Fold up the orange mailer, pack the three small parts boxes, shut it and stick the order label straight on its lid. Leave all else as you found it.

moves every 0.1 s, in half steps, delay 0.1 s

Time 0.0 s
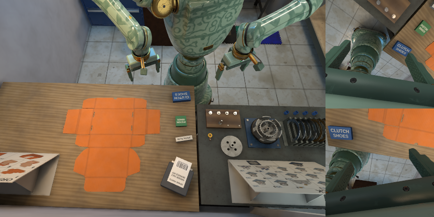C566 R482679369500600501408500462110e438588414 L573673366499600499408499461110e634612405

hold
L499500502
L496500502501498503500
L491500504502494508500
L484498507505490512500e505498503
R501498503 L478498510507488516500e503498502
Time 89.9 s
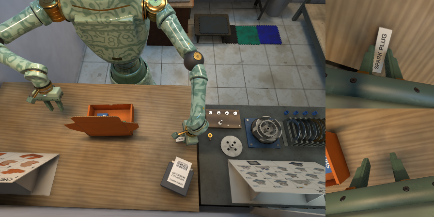C566 R372717344499594466400500501040e312662402 L529742313484599497485500599021e537678387

L519452504
L525432505
L529428505
L528428504e515460502
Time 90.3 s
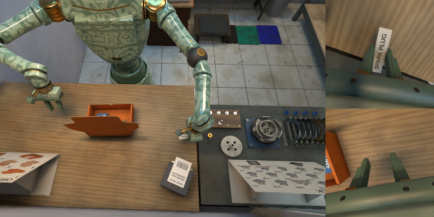C566 R372716344499594466400500501040e312662402 L533731314484599497485501599021e540674388

L528428504
L520446505
L510474503
hold
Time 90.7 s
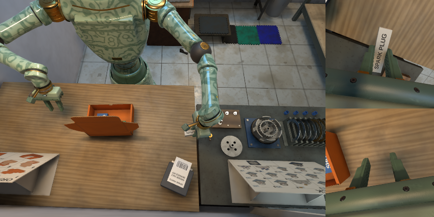C566 R372716344499594466400500501040e312662402 L538718315484599497485501599021e543667389

hold
hold
L461496524500486500500
L421494550500472500500
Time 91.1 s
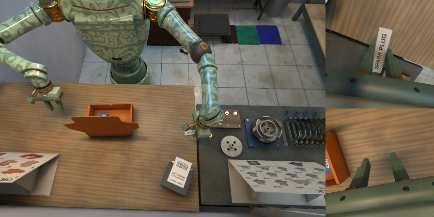C566 R372717344499594466400500501040e312662402 L537718315484599497484500599021e543666389

L403494565501466503500
L398494566501464503500
L397496563502464501500
L394494564502464504500
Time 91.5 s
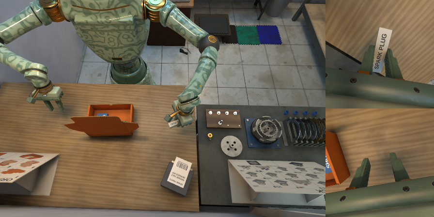C566 R372717344499594466400500501040e312662402 L516717328486599492458502591021e553667398

L397494563502464504500
L397494563502464501500
L394494557502474501500
L390496548
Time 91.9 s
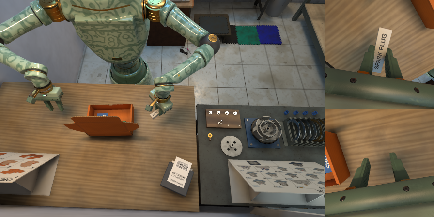C566 R372717344499594466400500501040e312662402 L494716342488599489436501577021e553665398

L384500530500520500500e446496446
L380500512499548502500
L379502502501560503500
L378504500499564502500
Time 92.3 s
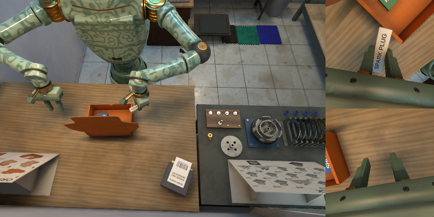C566 R372717344499594466400500501040e312662402 L468716347485599492453500589021e542665387

L387520500499562502500
L401540501499554502500
L437570501499534502500
L476594502499514502500
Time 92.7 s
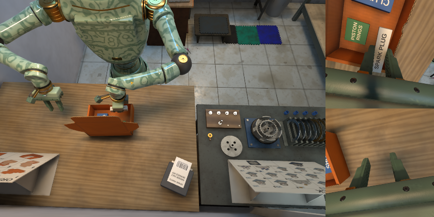C566 R372717344499594466400500501040e312662402 L445723347483599500494499600021e522670377

L497584501
L502558501
L502536501
L502518501
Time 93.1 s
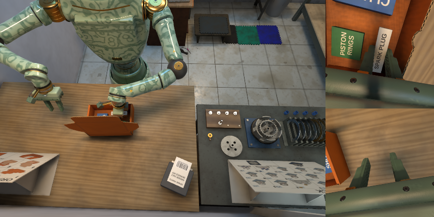C566 R372716344499594466400500501040e312662402 L444739347483599500497500600021e518681378

L502506501
L502502501500500500510
L500500500500500500508
hold
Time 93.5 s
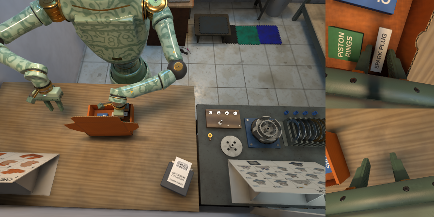C566 R372717344499594466400500501040e311662402 L444741347483599500497500600031e518683379

hold
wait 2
R511480493502478497500 L500446500
R522460485502456492500 L502394501500500500497
R527452485503448490500 L511374497498498499500
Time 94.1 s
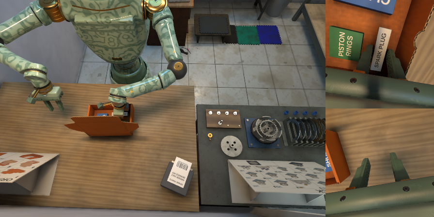C566 R373715343503594467400501494040e311661402 L444736346483598500497500600029e518680378

R526454487503448490500 L523380492497494501495
R527454485504448489500 L543386485495488501500
R525454484504446489500 L560392479492482502495
R524454486503446490500 L568396477491480504500
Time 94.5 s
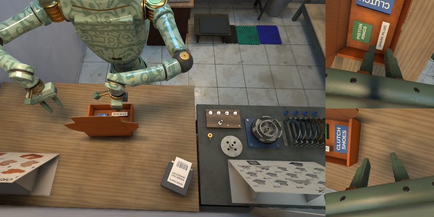C566 R379705340522594475411509456040e312660401 L449710345482598495492503600021e524664377

R525454489503448490500 L569400472491480504494
R526454487503448490500 L566404461491484504500
R522458485500448491500 L558412446492492502500
R520466477495448493500 L538440418492508498500
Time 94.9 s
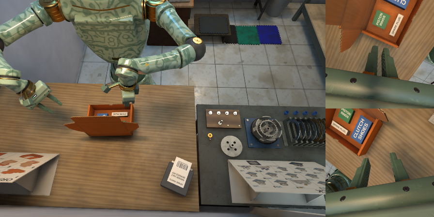C566 R384695337537593490437517424040e317658396 L463688338480597485478510597010e535652382

R519476467491448495500 L513468392491522495491
R519490455486450497500 L480484390491528495500
R518500448480452495500 L452488406493524496500
R515504446477454496500 L415494447495514497500
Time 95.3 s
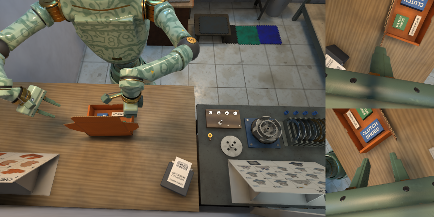C566 R389689329543590501472514405040e326658387 L467679317479596483491515598000e524649377

R513502450477456496500 L395496482
R508502470485474498500 L429498499497500498500
R503502490493492501500 L474500501
hold
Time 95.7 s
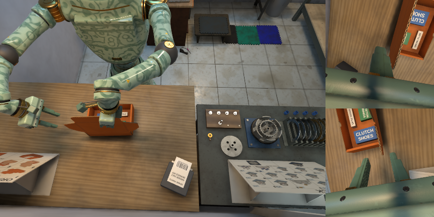C566 R391690319546589502502501400040e336660381 L449678310480597483498516599000e505647372

hold
hold
hold
hold
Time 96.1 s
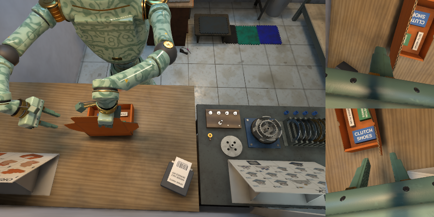C566 R391690319545589501503500400040e336661381 L449678310480596483497517598000e505647372

L499498502
hold
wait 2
R508516502 L483498502
R517534503500502500497 L464498503
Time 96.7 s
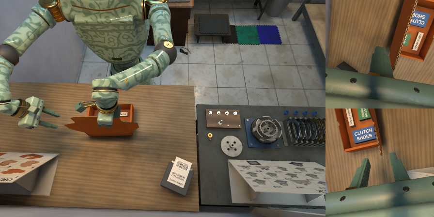C566 R392691319545589501502500400040e336661381 L448678310480596483497517598000e504647372

R520540502 L455500502
R520538502500500500497 L458498501
R521538503500500500500 L458498501
R520536502500502500476 L458498501
